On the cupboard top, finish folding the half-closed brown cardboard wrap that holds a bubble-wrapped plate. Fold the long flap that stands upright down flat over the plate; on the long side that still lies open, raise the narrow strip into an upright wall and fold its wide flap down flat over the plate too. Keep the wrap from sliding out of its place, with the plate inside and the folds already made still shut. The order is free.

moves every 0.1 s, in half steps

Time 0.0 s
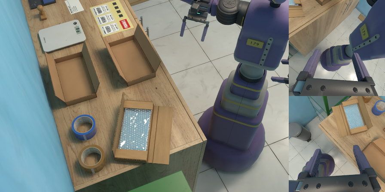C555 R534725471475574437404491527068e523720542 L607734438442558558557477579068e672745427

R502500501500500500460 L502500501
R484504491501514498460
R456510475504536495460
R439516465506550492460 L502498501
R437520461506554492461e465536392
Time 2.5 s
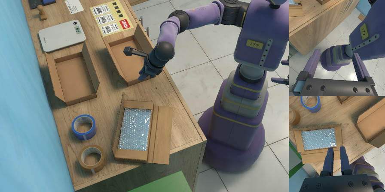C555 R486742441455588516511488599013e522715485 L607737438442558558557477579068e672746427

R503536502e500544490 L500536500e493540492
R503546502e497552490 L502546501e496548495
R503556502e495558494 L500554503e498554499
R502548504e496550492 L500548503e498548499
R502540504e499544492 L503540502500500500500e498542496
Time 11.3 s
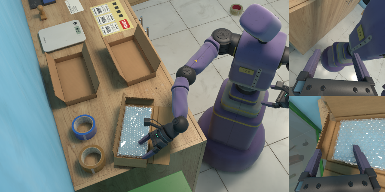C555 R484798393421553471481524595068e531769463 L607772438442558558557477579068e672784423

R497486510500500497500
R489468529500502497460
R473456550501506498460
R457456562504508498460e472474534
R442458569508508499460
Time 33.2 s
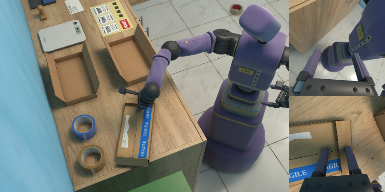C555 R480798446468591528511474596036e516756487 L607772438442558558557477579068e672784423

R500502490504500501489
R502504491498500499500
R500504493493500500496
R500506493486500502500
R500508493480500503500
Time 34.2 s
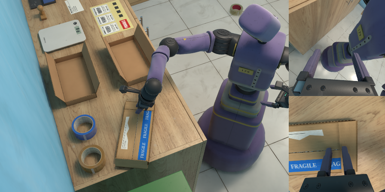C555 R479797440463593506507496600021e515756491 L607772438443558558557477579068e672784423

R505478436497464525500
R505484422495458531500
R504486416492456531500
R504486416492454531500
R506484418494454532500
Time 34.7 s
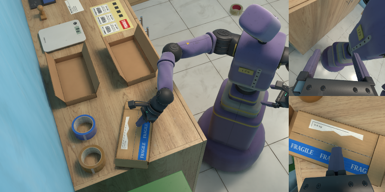C555 R480793419442580483469497595000e518755483 L607772438442558558557477579068e672784423

R507484416494454532500e520500460
R507486416494454532500
R509484417492454531500
R508486422493456530500
R509486427493458530500
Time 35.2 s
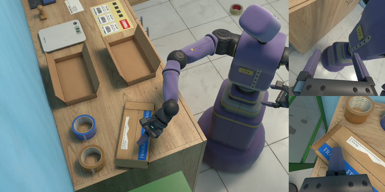C555 R482789394435558450432486572000e522756474 L607772438442558558557477579068e672784423

R511486431493460527500
R510486435494464525500
R509488440495466524500
R506492465497478515500
hold
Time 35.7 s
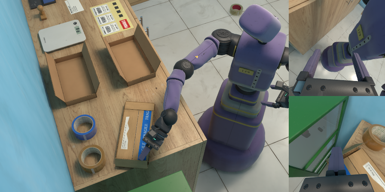C555 R483787379442544431419475553000e528761466 L607772438442558558557477579068e672784423

R504496505
hold
R504500505499500502500
hold
R504510505
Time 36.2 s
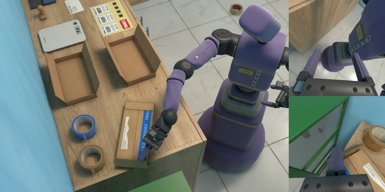C555 R483787378442543431419474553000e528761465 L607772438442558558557477579068e672784423

R504528505
R504536505
R504530508
R505520514503500500500
R504508518506500499500
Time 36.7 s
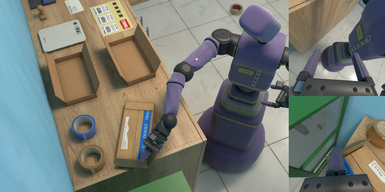C555 R483794379442543431419474552000e528765465 L607772438442558558557477579068e672784423

R506504522508500499500
R507504525510500497500
R505502526511500498500
R505502526511500498500
R504502525511500498500
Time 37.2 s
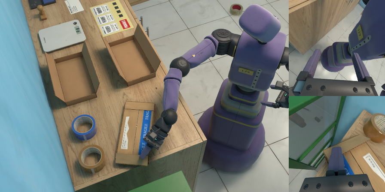C555 R484795384443551436418470550000e525762469 L607772438442558558557477579068e672784423

R505504524511500498500
R506508522511500498500
R504508518510502500500
R504510515508500499500
R502510511506500499500
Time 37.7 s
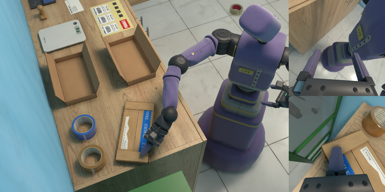C555 R484797389443557441418467547000e523761472 L607772438442558558557477579068e672784423

R502508507
hold
hold
hold
R507474510501500498500
R516448522505500496540
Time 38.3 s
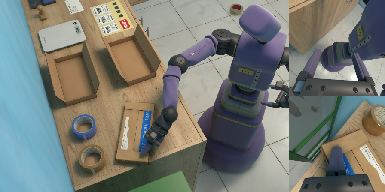C555 R485796389443558442418466547000e523760472 L607772438442558558557477579068e672784423

R530438540510500490540e491454526 Le494500498
R545438558517500483540
R552440571521500478540
R557442574523500475540
R559442575526500475531
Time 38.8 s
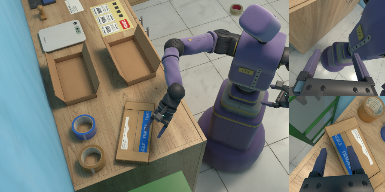C555 R496780405453574452413473542051e519748484 L607772438442558558557477579068e672784423

R555446570524500478500
R534466545515500486500
R513488517
R502498504502500497500
hold
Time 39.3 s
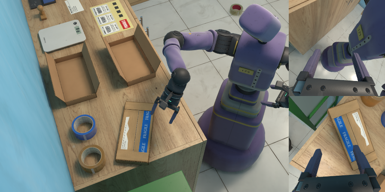C555 R503772414462584461411478539067e519744488 L607772438442558558557477579068e672784423

hold
hold
R503498502
hold
hold
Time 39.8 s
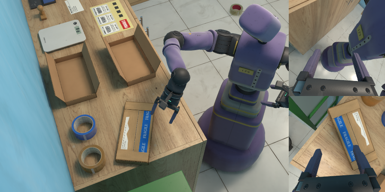C555 R504772414462584462410478539067e519744488 L607772438442558558557477579068e672784423

hold
hold
hold
hold
hold
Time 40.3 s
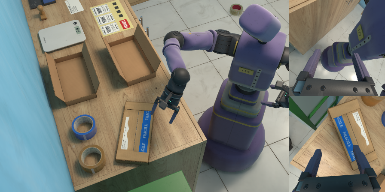C555 R504772414462584462410478539067e519744488 L607772438442558558557477579068e672784423

done
